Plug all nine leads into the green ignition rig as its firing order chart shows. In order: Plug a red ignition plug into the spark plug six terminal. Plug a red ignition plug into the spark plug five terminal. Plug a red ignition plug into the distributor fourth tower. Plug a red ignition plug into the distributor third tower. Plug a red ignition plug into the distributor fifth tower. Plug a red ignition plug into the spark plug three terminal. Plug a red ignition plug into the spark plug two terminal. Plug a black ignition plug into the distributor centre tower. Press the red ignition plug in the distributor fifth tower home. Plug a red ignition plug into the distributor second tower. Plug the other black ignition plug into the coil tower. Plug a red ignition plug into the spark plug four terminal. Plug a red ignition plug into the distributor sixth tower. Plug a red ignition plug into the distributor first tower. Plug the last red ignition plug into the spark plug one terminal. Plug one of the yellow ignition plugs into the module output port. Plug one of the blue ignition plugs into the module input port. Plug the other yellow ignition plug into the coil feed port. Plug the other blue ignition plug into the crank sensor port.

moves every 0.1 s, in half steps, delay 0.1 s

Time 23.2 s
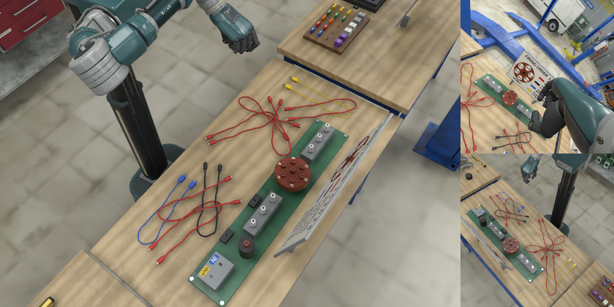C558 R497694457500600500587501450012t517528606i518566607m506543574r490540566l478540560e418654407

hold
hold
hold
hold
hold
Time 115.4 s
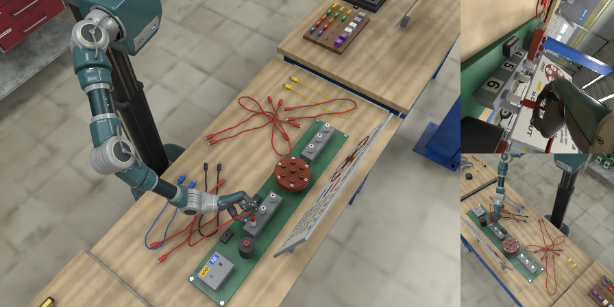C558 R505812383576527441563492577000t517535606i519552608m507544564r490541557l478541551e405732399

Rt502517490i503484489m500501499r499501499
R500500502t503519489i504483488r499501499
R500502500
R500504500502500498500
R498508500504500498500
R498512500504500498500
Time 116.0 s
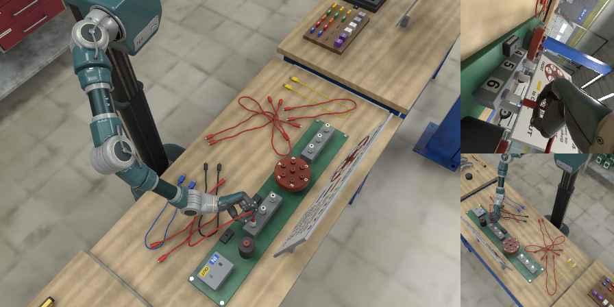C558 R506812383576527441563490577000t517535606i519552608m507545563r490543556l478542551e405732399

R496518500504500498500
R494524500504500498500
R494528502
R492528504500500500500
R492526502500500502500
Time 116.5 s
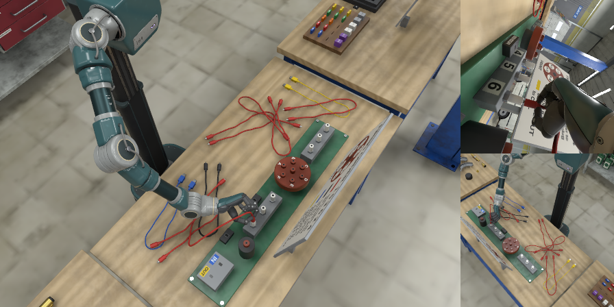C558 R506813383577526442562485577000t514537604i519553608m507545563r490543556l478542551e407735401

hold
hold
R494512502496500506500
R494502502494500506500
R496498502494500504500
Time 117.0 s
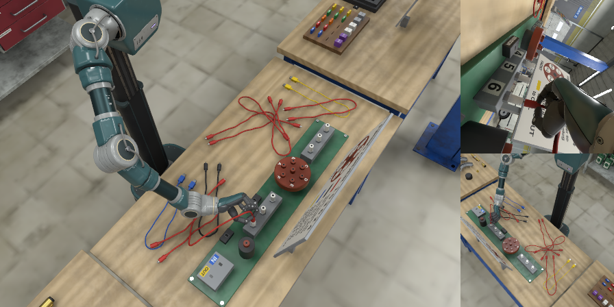C558 R506813383577527442563488577000t515537604i519553608m507545563r490543556l478542551e406734400

R498494502
hold
R496496504498500500500
hold
hold
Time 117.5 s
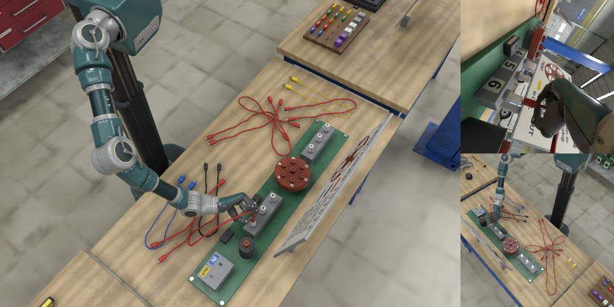C558 R506812383576527441563490577000t517537604i519553608m507545563r490543556l478542551e405733399

R498500502
R498502500
R496508500502500500500t503514493i504483488
R494512500504500498500t503516492i504482487
R494518500
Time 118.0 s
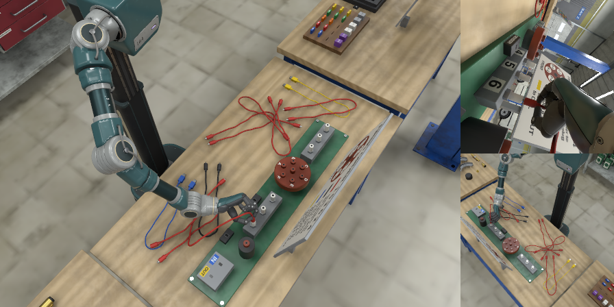C558 R505813382577527442563488577000t516537604i519553608m507545563r490543556l478542551e406733400

R494522502502500500500
R494522502
R494522502
hold
hold
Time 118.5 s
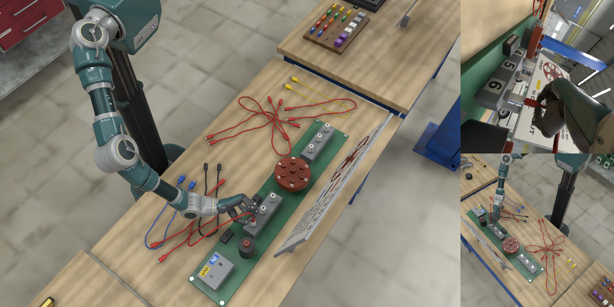C558 R506813382577526442563486577000t515538604i519554609m507545563r490543556l478542551e407735401

R494520500502500504500
R494516498504500504500
R494516498504500504500
R494516498502500504500
hold
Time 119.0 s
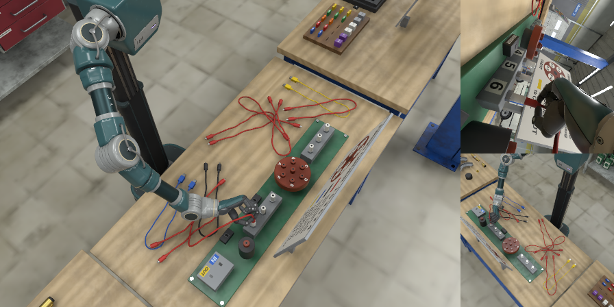C558 R506814381577529443563484576000t515538604i519554609m507545563r490543556l478542551e407735401

hold
R494508502
R494502502
R496496502
R498494502
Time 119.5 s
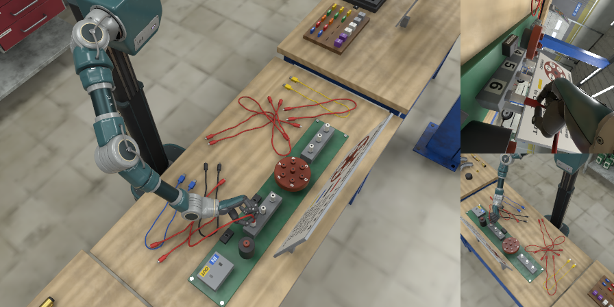C558 R506814381576531443563484576000t516538604i519554609m507545563r490543556l478542551e407734400

R498494502
hold
hold
Rt503513493i504484488m500500501r500500501
R498498502t502504499i501494494m500499505r500499502l500500502
Rt501495501i499507498m500499509r500498505l501497505
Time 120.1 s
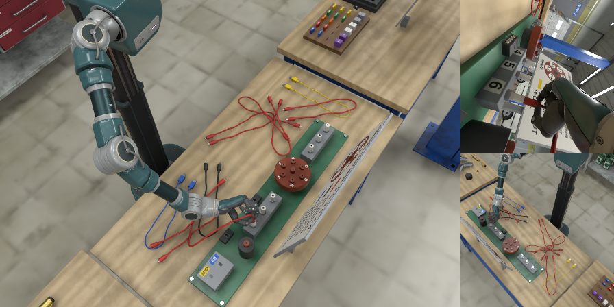C558 R506813381576530443563485576000t517538604i519554609m507545563r490542557l478542551e406733400

Rt501491503i499512499m500499505r500498508l501497507
R494494504t500490503i498512499m500500502
R488490509m500500502r500500504l500500504
R481484513i500502500m500500505r500500503
R475476515502500500500i500499501
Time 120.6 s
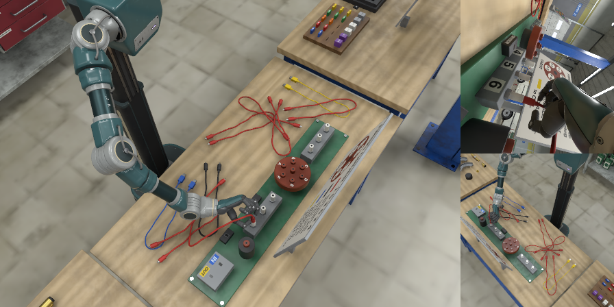C558 R504812382576530443563485576013t517528607i517568607m507543571r490540565l478539559e403732398

R473466517510498502500t500500499r500500501
R471458521518496505500i500499500
R463452530525494511500
R454450538527494515500e453434474
R448450543525494521500e447432478
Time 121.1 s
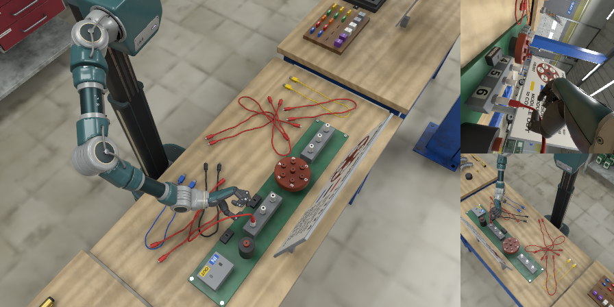C558 R496802388576542450562477575012t518528606i517566608m507543575r490540567l478539560e391719392

R448454545521492525500
R450458544517492529500
R454462542513492531500
R458466540508494534500e450460500
R460474536502496534500e460468502
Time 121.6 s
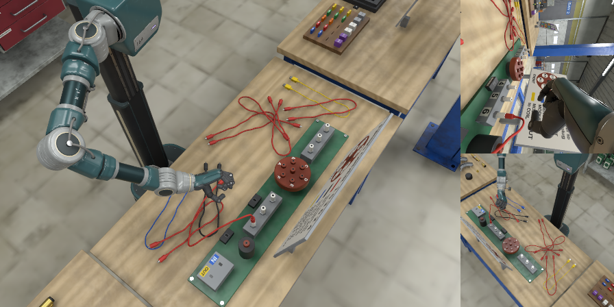C558 R483792398566565463562479575012t518528606i517566608m507543575r490540567l478539560e379706390

R465482532497498530500e466482504
R475488527495498526500e474502505
R485494521495498520500
R495498514495500512500
R498498510
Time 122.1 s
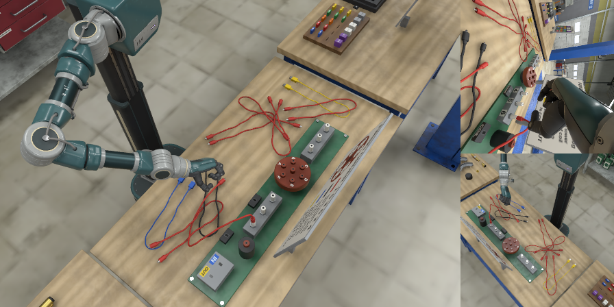C558 R474788404548579462564498577012t518528606i517566608m507543575r490540567l478539560e369704391

hold
hold
hold
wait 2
R500502508
hold
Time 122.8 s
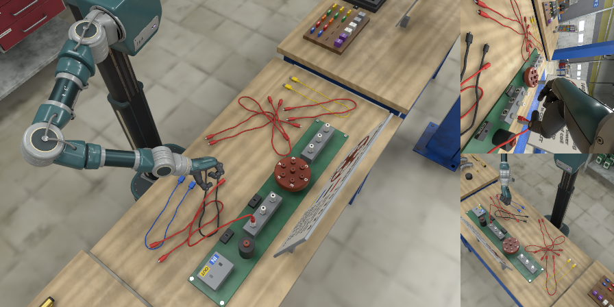C558 R474788404547580462564500577012t518528606i517566608m507543575r490540567l478539560e369705391

hold
hold
R498502504498500502500
R496512496496500506500
R487530481491500512500
R476550461485498523500e516506497
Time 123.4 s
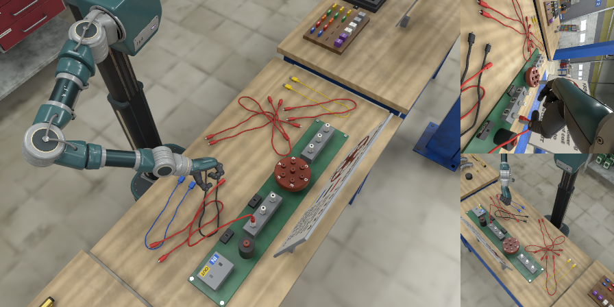C558 R474790403545580461564502577012t518528606i517566608m507543575r490540567l478539560e370705391

R461570446482496533500e522510497
R449582432480494541500e530512497
R434586425478490549500
R420584424481486555500
R408578426487482561500
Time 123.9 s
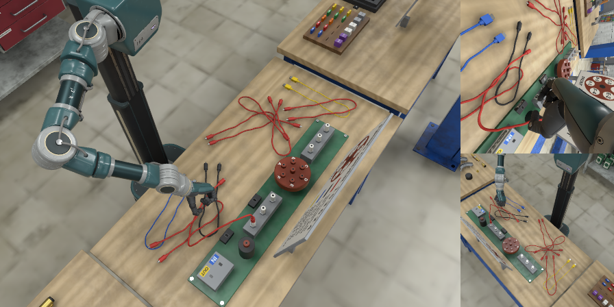C558 R459812384517583447551539577012t518528606i517566608m507543575r490540567l478539560e379708390

R403566433493476562500
R403548441503472560500e552520502
R410532452513472557500e556520503
R422516462518474551500e554520507
R437504473526474543500e555524509
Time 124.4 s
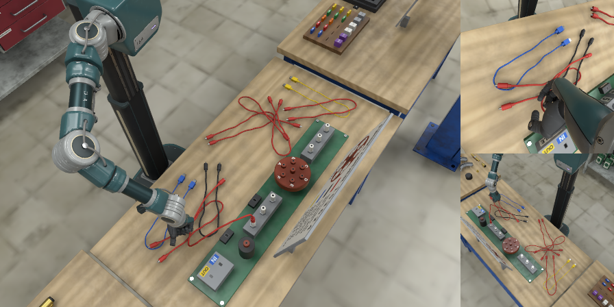C558 R435826368487584447509554584012t518528606i517566608m507543575r490540567l478539560e390712390

R451494484530476533500e551522510
R466486492531480525500e547522510
R480482495531484517500e543520512
R490482500529486511500e537520512
R496482504522488505500e530516509
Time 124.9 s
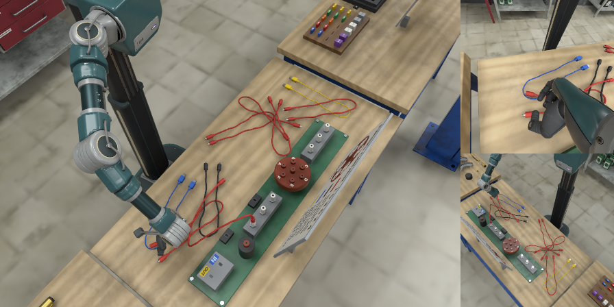C558 R422825364472591468476525594012t518528606i517566608m507543575r490540567l478539560e403718393

R500486504516492503500
R500490504510496502500
hold
hold
R496498502500500500500
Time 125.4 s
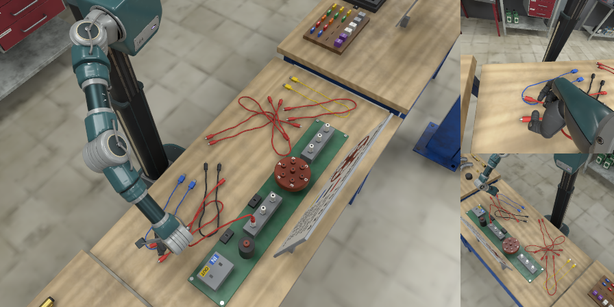C558 R423822364472593477471514595012t518528606i517566608m507543575r490540567l478539560e406719394

hold
R496504508
R493522518500498500500
R487540527500496500500e498536508
R487548531500496500500
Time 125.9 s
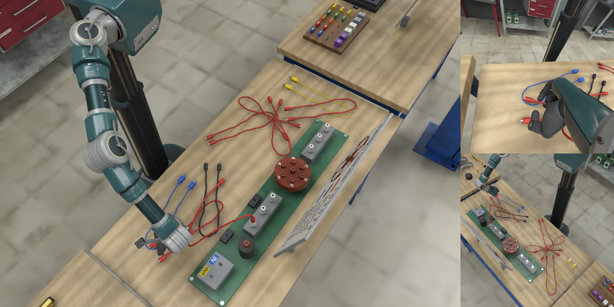C558 R421826366472593477470514594012t518528606i517566608m507543575r490540567l478539560e405722395

R486548533500496500500
R485546531500496500500
R487546529500496500500
R493540516
R496532508
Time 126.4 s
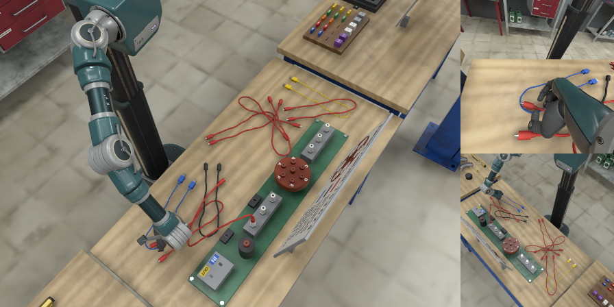C558 R418838373472593477467513593012t518528606i517566608m507543575r490540567l478539560e405729397

R500522504
R500514502
R498508502
hold
hold
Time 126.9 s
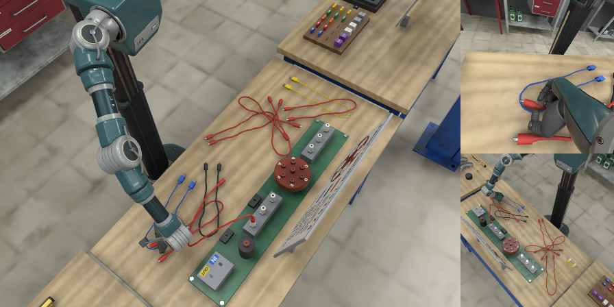C558 R418845373472593477466513593012t518528606i517566607m507543575r490540567l478539560e408736401

hold
hold
R498498502
R498496500i500500501
hold
Ri500500501
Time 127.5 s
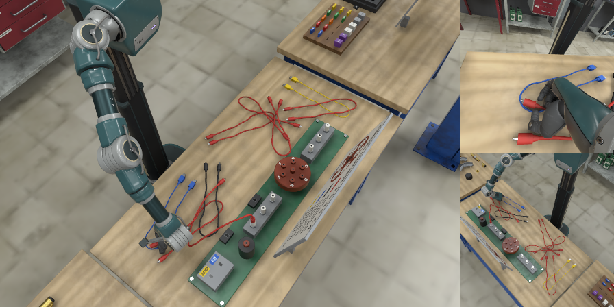C558 R418844373472593477466513593012t518528606i517566608m507543575r490540567l478539560e408736401

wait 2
R500498504t500504501i500496500
R502498504t500505500i501494499
Rt500504500
Rt500503500i501495500
Ri500495500
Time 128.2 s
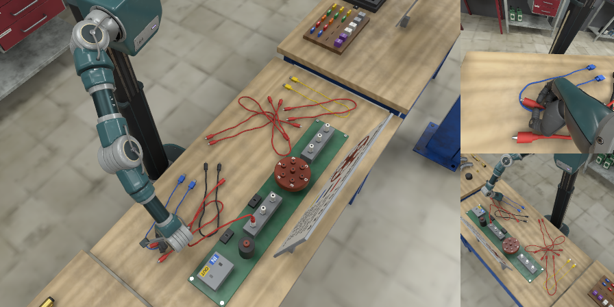C558 R419845373472593477466513593004t518533606i518560608m507543575r490540567l478539560e409736402

Rt500502500i500495500
Rt500502500i500495500
Rt500503500i500499500
Rt501503498i501496498m499500499r500500499
Rt501511494i502489493m500500497r500500497l501500498
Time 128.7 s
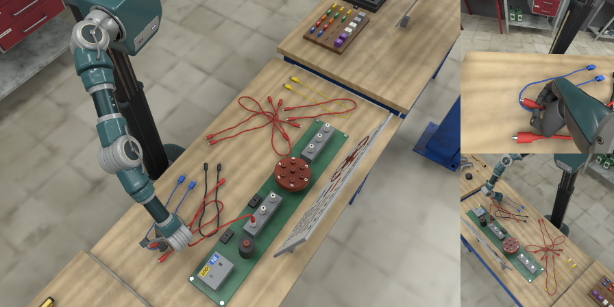C558 R419844373472593477466513593000t518535607i519556608m506543574r490540566l478539560e409736402

Rt502517490i504483489
Rt502518489i502483488m500500497r500500497l501500497
Ri501484489m500500497r500500497
Rm500500497r500500497l501500498
R498496504m500500497r500500497l500500498
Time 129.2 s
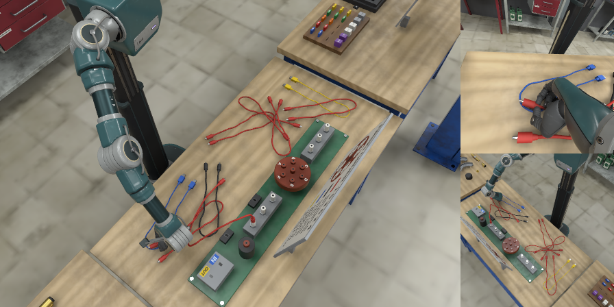C558 R418845373472593477466513593000t517536606i519554607m506544569r490540562l479539556e409736402

R498486504m500500497r500500497l500500498
R498472504
R500454506t503518489m500500497r500501497l500501498
R500438508498500498500
R505416512498502496500
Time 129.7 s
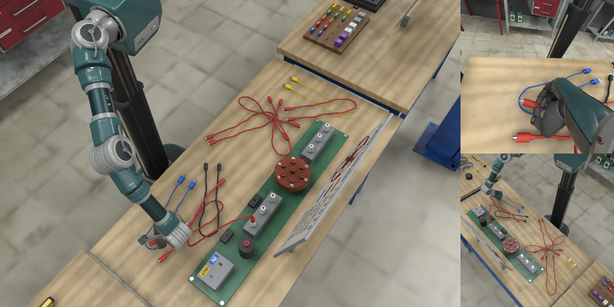C558 R419836374473593476466514593000t517536606i519554607m507544565r490541558l478540553e403725396

R511398514498502494500i504483489m500501498r500501499l500501498e440424467
R519392517498504490500
R525396519499506484500
R531398521501506480500r500501499
R537402522501506478500
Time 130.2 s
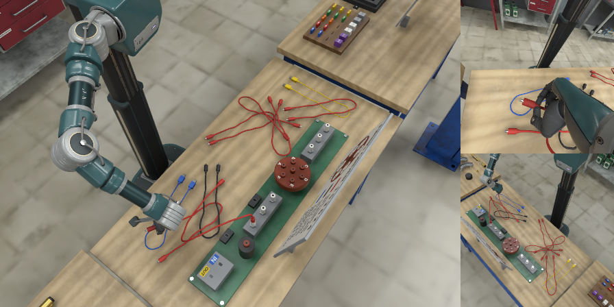C558 R425808377484596475472520594000t517536606i519553607m507545563r490542557l478541551e385706389

R541406524501506476500
R545410524501508472500
R547416524503508470500
R549422526502508468500
R551430524500508466500
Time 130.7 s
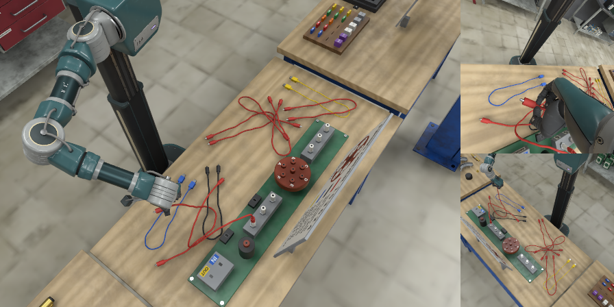C558 R438784383508597476484525596000t517536606i519553607m507545563r490542556l478541551e370698391

R553438524500508464500
R553448524500506464500
R555456523498506464500
R555462523498506462500
R555468523498506462500
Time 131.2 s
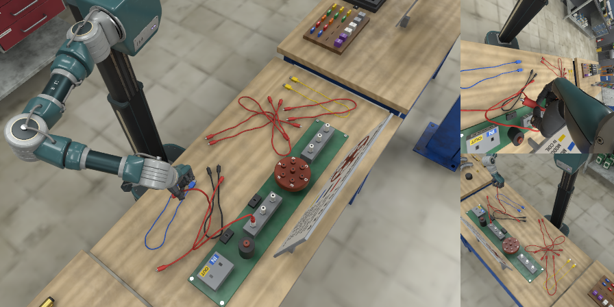C558 R453771388535590474498528596000t517536606i519553608m507545563r490542556l478541551e364697392

R555476521496508462500
R557482521494508462500
R557488521494506462500
R557494521494506462500
R557498521494506462500e508502496
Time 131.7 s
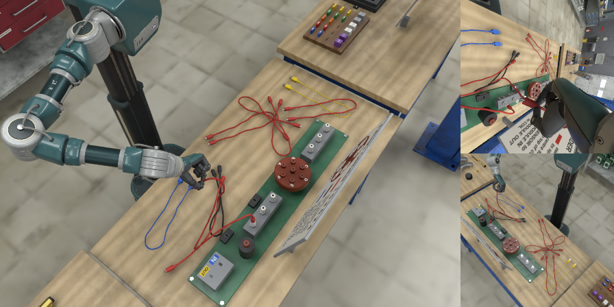C558 R471766393563570467516530594000t517536606i519553608m507545563r490542556l478541551e362698393

R557500519492506462500
R557500517492508462500
R557500519492508464500
R559498519490508464500
R561500517490510464500
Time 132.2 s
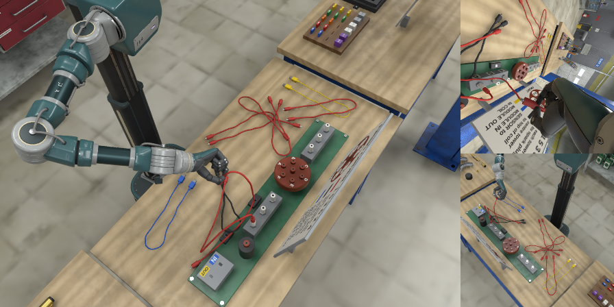C558 R486765396579546459531528591000t517536606i519553608m507545563r490542556l478541551e366700392

R563500517490512464500
R567500517490512464500
R569498517490514464500
R569500513494516466500e545574510
R570508507501518470500e553576516
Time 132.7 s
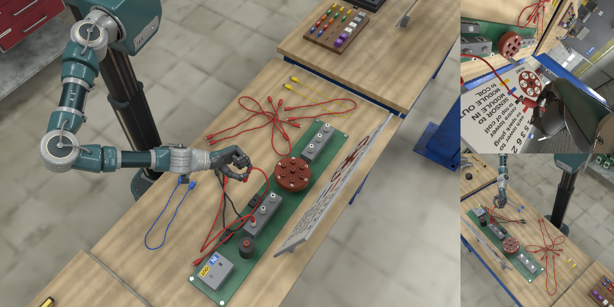C558 R506764398583513446552520583000t517536606i519553608m507545563r490542556l478541551e380716392

R564528499509518476500e555574519
R544558494513512483500e545570524
R518590491514506493500e533560524
R500604490512502497500e529546521
R494604492510500500500e533538520
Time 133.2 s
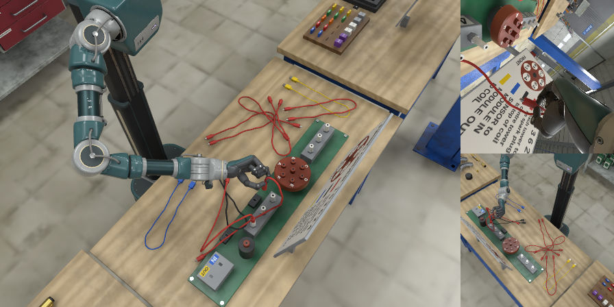C558 R515782395578509439561504579000t517536606i519553608m507545563r490542556l478541551e391733397

R494594494508500500500e533530518
R496578498e533528518
R498558500502500500500
R498542502502500502500
R498524502
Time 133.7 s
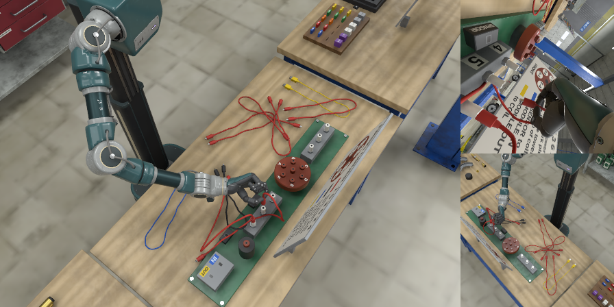C558 R515801394579512439561500579000t517536606i519553608m507545563r490542556l478541551e398740402

R498514502
R500506502
R500502502
hold
hold
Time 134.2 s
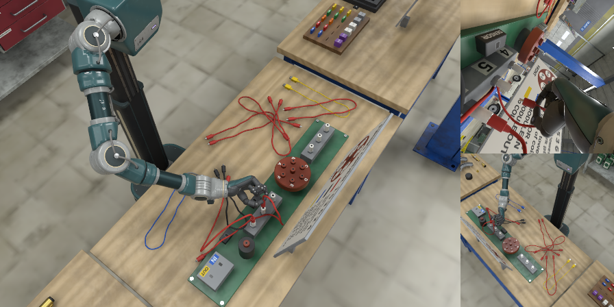C558 R515804394578513439561500579000t517536606i519553608m507545563r490542556l478541551e399741402

hold
R500506504508506500500
R502514504516510501500
R502516506520512501500
R502516504518512501500
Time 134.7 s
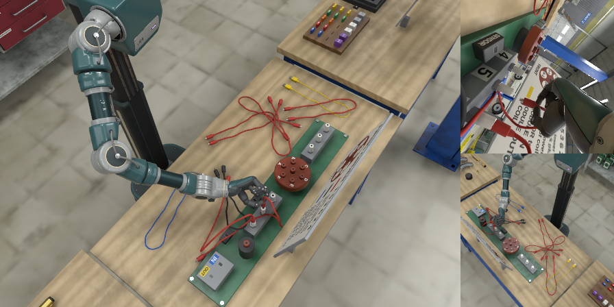C558 R515806394575519436566493575000t517536606i519553608m507545563r490542556l478541551e400743404

R500516504
R498514504504502502500
R498512504
R498510504500500500500
R498506502
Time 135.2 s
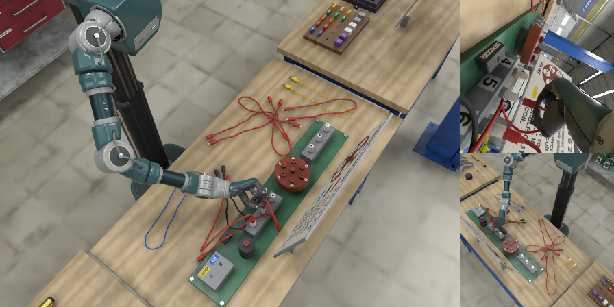C558 R515811394572523435568489572000t517536606i519553608m507545563r490542556l478541551e401745406

R498506502500500498500
R496508502502500498500
R496512502502500498500
R494516502504500498500
R494520502504500498500
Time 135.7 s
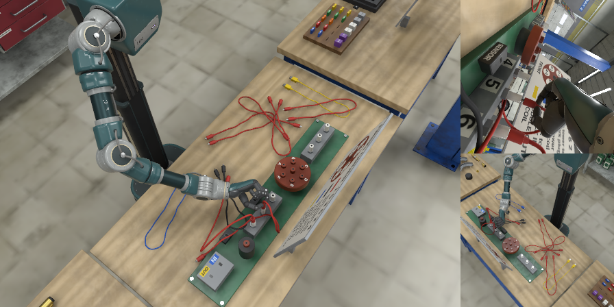C558 R515812394573522436568486572000t517537606i519554608m507545563r490542556l478541551e402746407

R494522502
R494526502502500500500
hold
hold
hold
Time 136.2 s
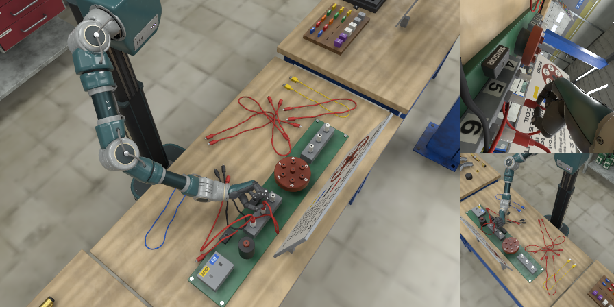C558 R515813394573522436568483572000t516537605i519554608m507545563r490542556l478541551e404747408

R494508502496500504500
R496498502494500506500
R498494502
R498490502496500502500
hold
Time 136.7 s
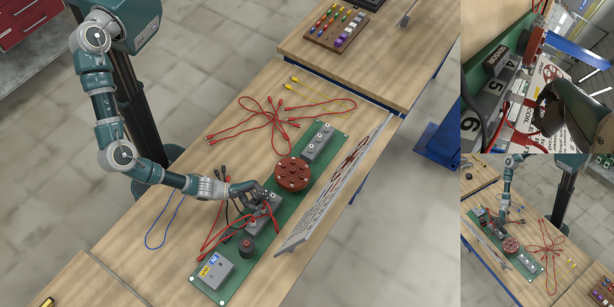C558 R515813394573523435568487572000t516537606i519554608m507545563r490542556l478541551e403746407

hold
hold
Rt503516491i503485490l500500501
R500496502t501507496i501495495m500500502r500500503l500500503
Rt501496501i499508499m500499507r500498508l501498507
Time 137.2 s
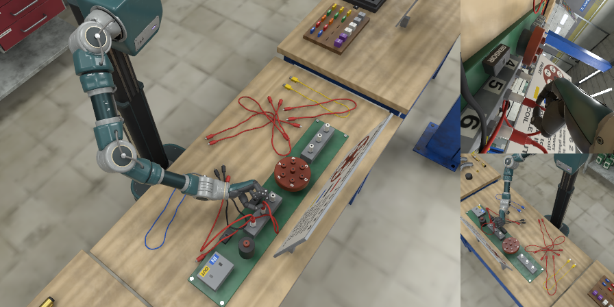C558 R515813394573523435568487572000t517536606i519554608m507545563r490542557l478541552e402746407

R498496504t500493500i498512500l501499505
R494492506t500491501i499512501r500500504
R488492509i499507501m500500502r500500502l500500502
R481486513i500502500m500500505r500500502
R475482517502500502500t500499500i500499500
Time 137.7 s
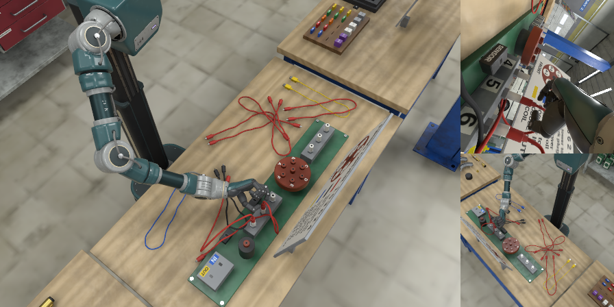C558 R513810395573523435568487572013t518527607i517567608m507543572r490540565l478540558e399745405

R475484517510504502500l500500501
R477492517518508499500t500501500l500499501
R477496519526512503500
R475496521530516507500
R471496523532518508500
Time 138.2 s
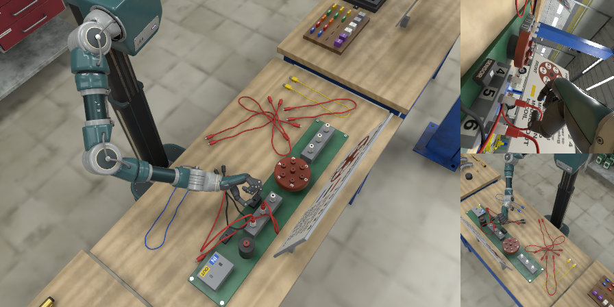C558 R506809399566537435575477562012t518528606i517566608m507544575r490540566l478539560e391744404

R471498525533518510500
R471498525533518510500
R473498527533516510500
R471498527531516511500
R471498525531516511500e491478486
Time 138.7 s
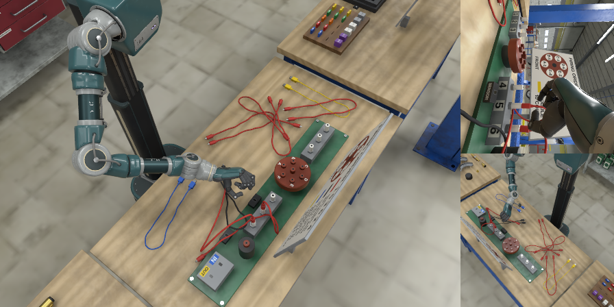C558 R498809405552560440585469543012t518528606i517566608m507544575r490540566l478539560e385743403

R471500525533516512500
R475498525535516512500
R473498527533516512500
R475498527533516512500
R475500527533514512500
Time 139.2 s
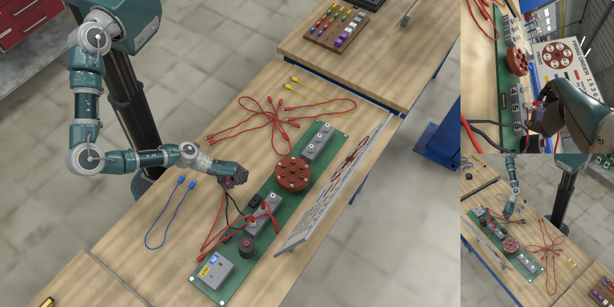C558 R490810412536582455593470520012t518528606i517566608m507544575r490540566l478539560e383737400

R475500525533514512500
R477500525533514512500
R477498525535514512500
R477498525535514510500
R477500527533514510500
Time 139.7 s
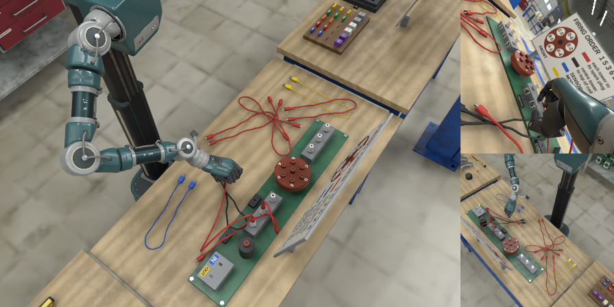C558 R483811420521596482598478497012t518528606i517566608m507544575r490540566l478539560e381732397

R479500527533516512500
R481502525533516512500
R481508525531516513500
R481518525531516515500e506490496
R481534525531516515500e514496497
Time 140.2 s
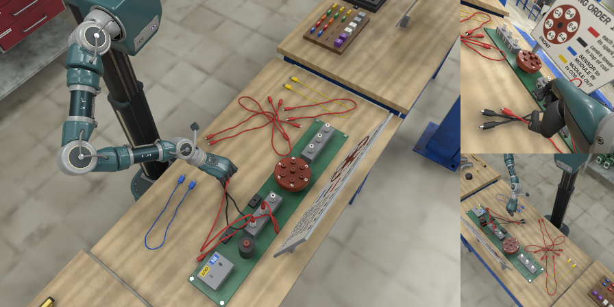C558 R477813427508599510597494478012t518528606i517566608m507544575r490540566l478539560e381730396

R485548523531514515500e516506501
R487558519525510515500
R491562514517506515500
R496556510509504512500
R500542506504502506500
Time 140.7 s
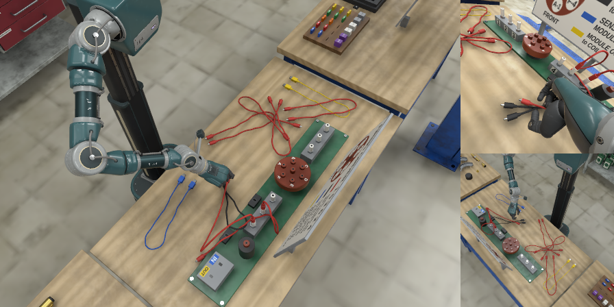C558 R474828432497596529595512470012t518528606i517566608m507544575r490540566l478539560e387734398

R498526504
R498514502
R498506502500500500500
hold
R500500502
